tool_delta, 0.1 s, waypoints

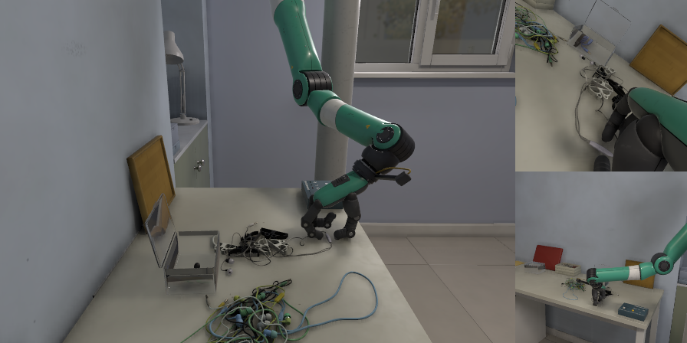R 168 406 721, -5 100 0, -100 -5 -2, 11, tips 24 36 132, 26 81 135, 8 54 93. Camera 405, 0 31 95, 100 0 0

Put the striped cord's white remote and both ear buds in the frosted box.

R500500504500500500501t501501502i500498501m500500500
